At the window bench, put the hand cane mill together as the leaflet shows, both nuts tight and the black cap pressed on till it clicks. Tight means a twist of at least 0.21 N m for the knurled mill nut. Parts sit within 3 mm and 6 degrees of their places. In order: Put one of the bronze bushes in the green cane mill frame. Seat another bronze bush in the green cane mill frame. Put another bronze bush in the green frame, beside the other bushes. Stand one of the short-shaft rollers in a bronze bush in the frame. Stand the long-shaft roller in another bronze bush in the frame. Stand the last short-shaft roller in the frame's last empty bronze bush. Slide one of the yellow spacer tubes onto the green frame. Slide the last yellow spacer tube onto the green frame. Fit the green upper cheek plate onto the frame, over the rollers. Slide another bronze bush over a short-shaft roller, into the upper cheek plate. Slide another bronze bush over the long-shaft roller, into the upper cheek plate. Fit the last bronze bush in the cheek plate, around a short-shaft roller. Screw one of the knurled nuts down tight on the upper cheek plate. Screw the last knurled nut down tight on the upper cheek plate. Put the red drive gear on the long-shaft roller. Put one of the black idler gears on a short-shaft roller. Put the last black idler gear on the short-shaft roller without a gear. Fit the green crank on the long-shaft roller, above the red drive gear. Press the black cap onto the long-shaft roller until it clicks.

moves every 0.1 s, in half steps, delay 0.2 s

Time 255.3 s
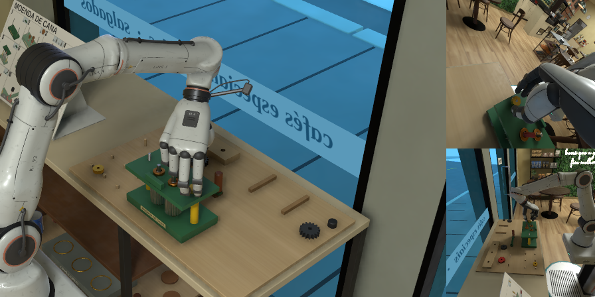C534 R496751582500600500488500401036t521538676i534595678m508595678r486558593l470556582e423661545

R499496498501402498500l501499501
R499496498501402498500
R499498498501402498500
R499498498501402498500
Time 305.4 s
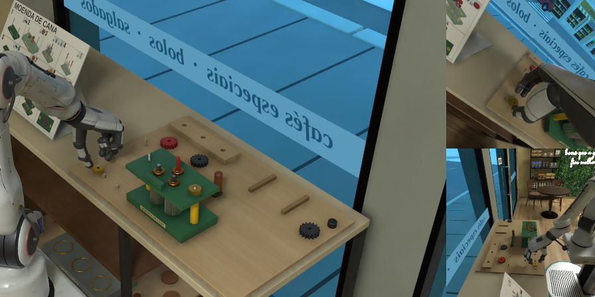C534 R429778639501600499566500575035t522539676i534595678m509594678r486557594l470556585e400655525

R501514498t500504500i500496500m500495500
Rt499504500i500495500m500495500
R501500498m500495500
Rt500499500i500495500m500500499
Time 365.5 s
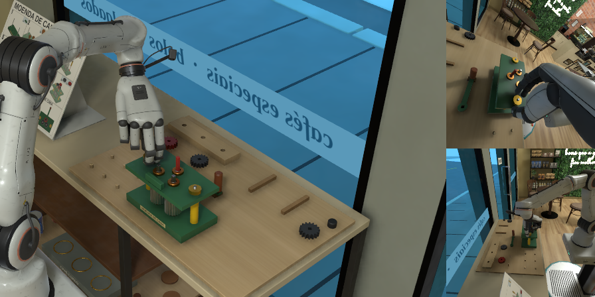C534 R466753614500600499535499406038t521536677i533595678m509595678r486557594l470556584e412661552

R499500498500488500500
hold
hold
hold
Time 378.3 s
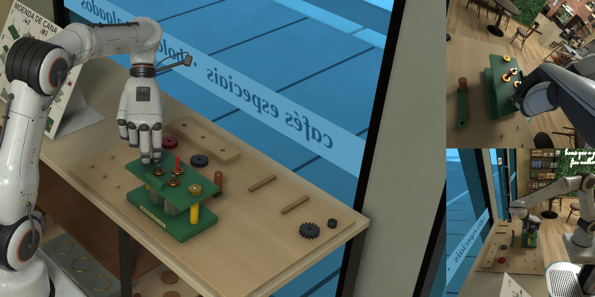C534 R468754614502600499504499400000t536564670i533579676m508586678r486561580l469559572e417664557

Rt492501500i499496498m500490495r500499502l501499502
R489500501t490485504i500507500m500501498r500499505l501497508
Rt488475506i501512501m500508499r500497512l501498507
Rt487472507i501514502m500509500l501498509
Rt485468507m500508501
R494504500499496502500t484480502m500503500r500500503l500499504
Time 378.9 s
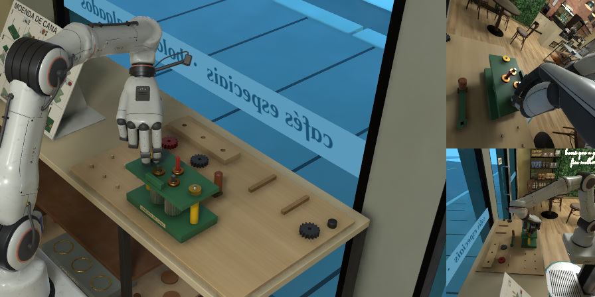C534 R468753614502600499504499400012t534556673i533588677m509591677r486558588l470557579e416664557

R499492498500472500500t494496500r500500502
R499488496500448500500t499504499i500501500l500500501
R499492498500446500500t503508499
R499500498500454500500
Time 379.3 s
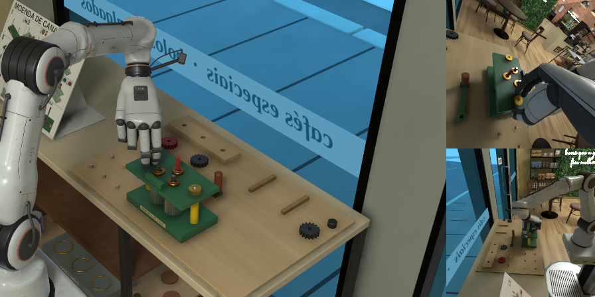C534 R466754614501600499512499401044t518530677i534594678m509596678r486557593l470555584e415663556

R501504498500468500500
R499502498501478498500t501501500
R501500498501488498500
hold
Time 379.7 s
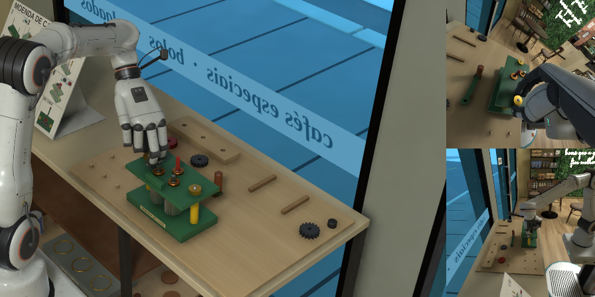C534 R466754614501600499546499411037t521537676i534595678m509596678r486557594l470556584e410660550

R501500498502498501500
hold
R499498496500500500500m500500501
hold
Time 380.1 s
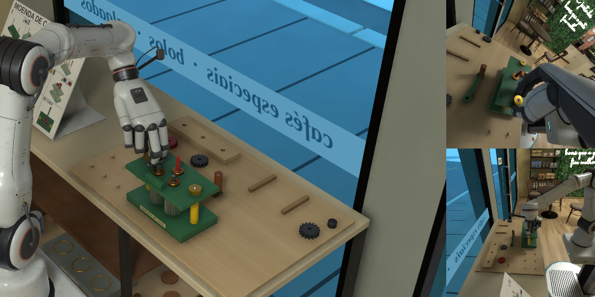C534 R466754614501600500550499414036t521538676i534595678m509595677r486557594l470556584e409659548

hold
R501500498t500502500i500496500m500497500
R501502498t500505500i500494500m500494500
Ri500494500
Rt500504500i500494500m500494500
Rt500504500i500494500m500494500
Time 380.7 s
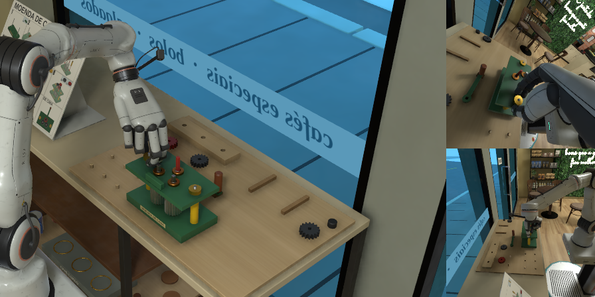C534 R466754614501600499550499413029t521541677i534591678m509591678r486557594l470556584e409659548

Rt500499500i500494500m500494500
Rt500501499i500498499m500499499
Rt501512497i499494498m500494497r500500498l501500499
Rt502525493i498489496m500490495r500500496l501500496
Rt503532489i497485494m499485493r500500496
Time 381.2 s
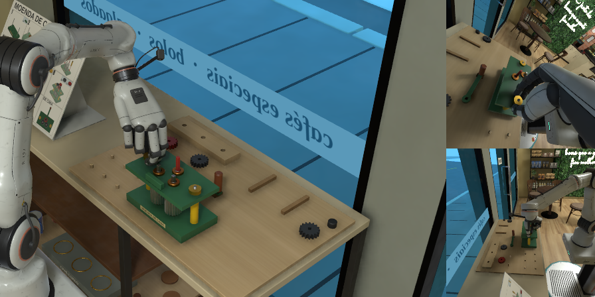C534 R466754614501600499550499413023t521541677i534586679m509586679r486557594l470556584e409659548

Rr500500496l501501496
Ri497484495r500500496l501501496
Rt503530490m500485494r500500496
Rr500501496l500501497
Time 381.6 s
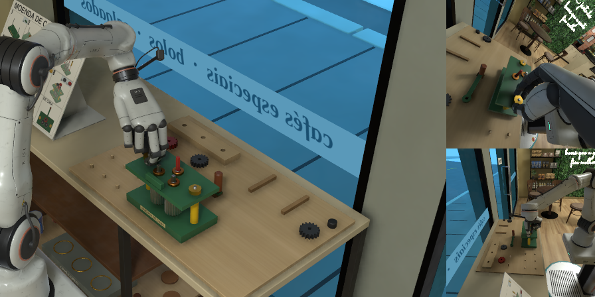C534 R466754614501600499550499413019t522545676i534585678m508586678r486557589l470556580e409659548

Rr499501496l500501497
R501500498500506500500
R501500498500514500500r499501496l500501497
R501500498502516501500
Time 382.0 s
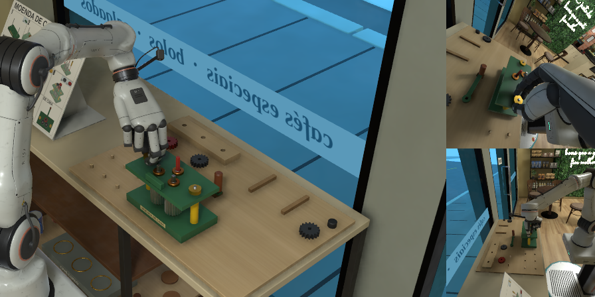C534 R466754614501600499550499413019t522544676i534584678m509586678r486558584l470557576e409659548

R501500498502516501500
R501500498499516502500r500502498l500501499
R501500498499516502500
hold
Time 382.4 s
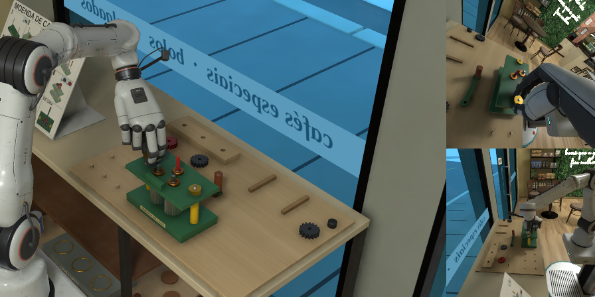C534 R466754614502600499540499409019t519544676i534584678m509586678r486559581l469558573e411660550

R499500498502504501500t508530490i497487495m498483493r500502499
hold
hold
R499498498500508500500t509531490
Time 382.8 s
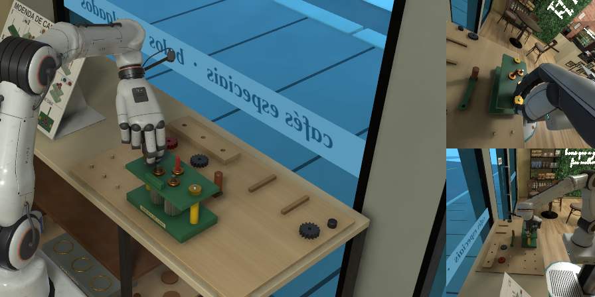C534 R467754614501600499534499406019t518544676i534583678m509586678r486560579l469559572e412661552

R499498498500514500500
R501500498500518500500
R501500498502518501500t510531489i496486495m500483492
R499500498502518501500
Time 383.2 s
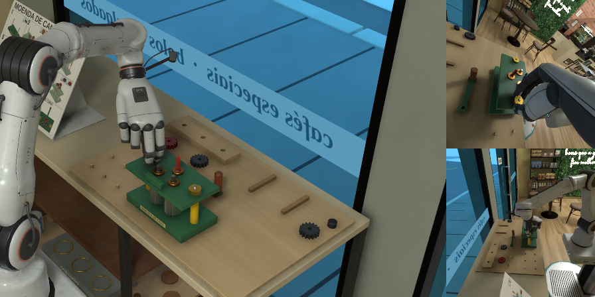C534 R467754614501600499529499404019t518545676i535583678m508586678r486561579l469559572e413662553

R499500498500516500500t512530490
R499500498500510500500
R499500498502506501500t514531489
hold
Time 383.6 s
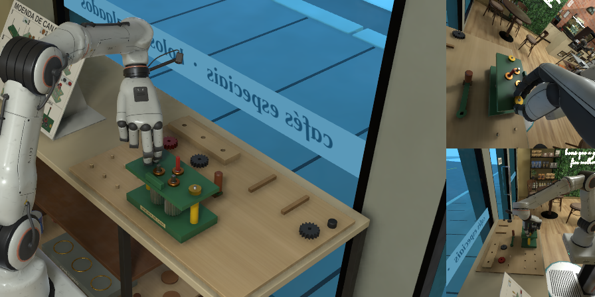C534 R467754614501600499518498402019t516545676i534583678m510587678r486561579l469559572e414663555

hold
R501500498500508500500t515531489
R501500498500516500500
R501500498500520500500t516531489m498481492
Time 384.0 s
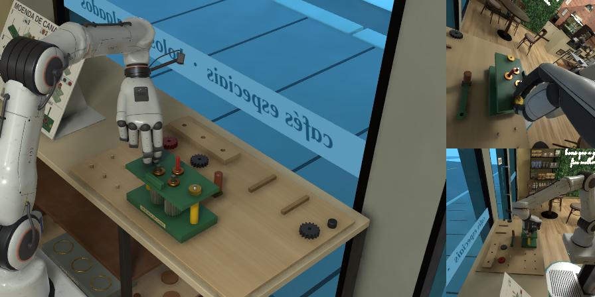C534 R467754614501600499517499401019t516545676i534583678m510587678r486561579l469559572e415663555

R501500498502518499500
R499500498502512501500
Rt505529489i498488495m499481491
Rt495522492m499480491
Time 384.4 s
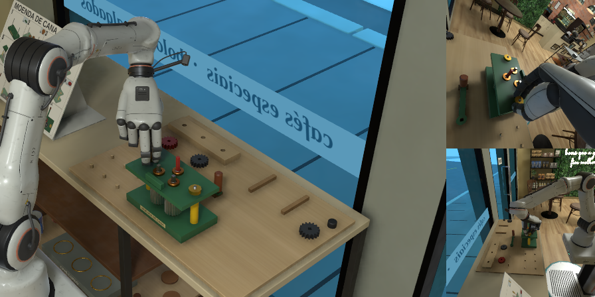C534 R467754614501600499506499400018t526545676i533582678m509588679r486561579l469559572e416664557

Rt489516494m500484493
Rt493508498
R491498503t492500500i499497498m500491495r500499502l501499502
R489498503t490484505i500509501m500502499r500498505l502497505
